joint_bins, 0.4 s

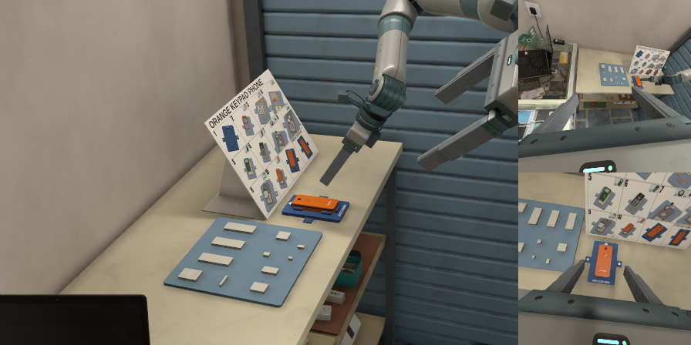R joints 72 85 -113 135 23 -72 -68, 419 -521 975, 42 -35 -84, -65 -76 -1, 94. L joints 69 43 -32 133 -91 87 49, 514 110 1361, 38 -65 -66, -61 -71 34, 128. Torso joints 876. Base. Camera 996 877 1757, -24 -86 -46, -95 30 -8

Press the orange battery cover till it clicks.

127 128 129 133 128 122 129 255 128 128 128 128 128 128 128 255 128 128 128 128
